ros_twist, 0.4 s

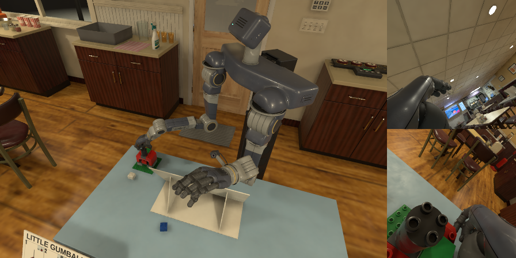R 484 -264 34, -1 -1 -100, 78 -62 -1, 11, tips 18 28 106, 17 65 108, 7 43 69, -10 41 60, -22 39 55. L 467 389 448, 89 24 -37, -36 -9 -93, 96, tips 15 12 123, 21 -106 124, 4 -106 125, -13 -107 122, -28 -104 102. Base. Camera 592 721 955, -32 -72 -61, -92 38 3

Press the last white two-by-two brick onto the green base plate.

right_twist: {linear: {x: 0.000, y: 0.000, z: 0.017}, angular: {x: 0.00, y: 0.00, z: 0.00}}
right_gripper: {position: 0.013}
right_thumb: {thumb_x: 0.000, thumb_y: -0.003, thumb_z: 0.000}
right_index: {index_x: 0.001, index_y: 0.002, index_z: 0.000}
right_middle: {middle_x: 0.000, middle_y: 0.003, middle_z: 0.009}
right_ring: {ring_x: 0.000, ring_y: -0.004, ring_z: 0.007}
right_little: {little_x: 0.000, little_y: 0.000, little_z: 0.004}
left_twist: {linear: {x: 0.000, y: 0.000, z: 0.000}, angular: {x: 0.00, y: 0.00, z: 0.00}}
left_gripper: {position: 0.096}
left_thumb: {thumb_x: 0.000, thumb_y: 0.000, thumb_z: 0.000}
left_index: {index_x: 0.000, index_y: 0.000, index_z: 0.000}
left_middle: {middle_x: 0.000, middle_y: 0.000, middle_z: 0.000}
left_ring: {ring_x: 0.000, ring_y: 0.000, ring_z: 0.000}
left_little: {little_x: 0.000, little_y: 0.000, little_z: 0.000}
cmd_vel: {linear: {x: 0.000, y: 0.000}, angular: {z: 0.000}}
